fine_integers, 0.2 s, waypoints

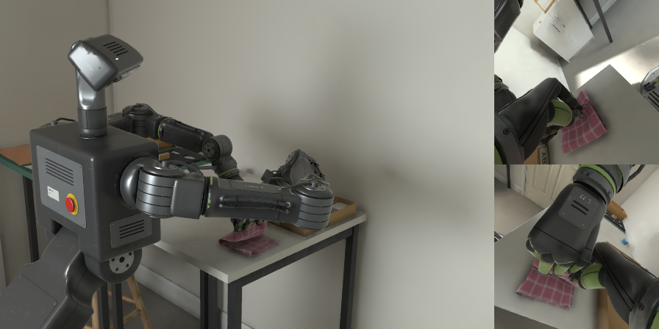R 473 -76 67, -10 8 -99, 2 100 8, 0, tips 16 39 125, 19 55 126, 4 50 127, -13 47 122, -28 49 109. L 401 -77 66, 6 6 -100, 1 100 6, 0, tips 11 -37 125, 17 -50 125, 4 -49 125, -13 -48 122, -28 -49 109. Base. Camera -680 -1190 753, 67 67 -31, 71 -70 2
47287,-7648,6750,-195,-30350,-1282,0,1559,3888,12527,1945,5468,12633,447,5020,12678,-1285,4711,12165,-2801,4917,10934,40099,-7693,6601,197,30834,980,0,1084,-3684,12476,1741,-5014,12532,444,-4945,12538,-1271,-4753,12209,-2798,-4904,10918,0,0,0

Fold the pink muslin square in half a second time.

47326,-8359,6033,-206,-30350,-1273,0,1764,6465,11462,1950,4020,12069,455,4066,12201,-1283,4780,12162,-2789,4942,10933,40116,-8308,5894,195,30829,963,27,1706,-6203,11524,1920,-3547,11960,475,-4338,12230,-1266,-4822,12197,-2781,-4928,10916,-4,-1,0
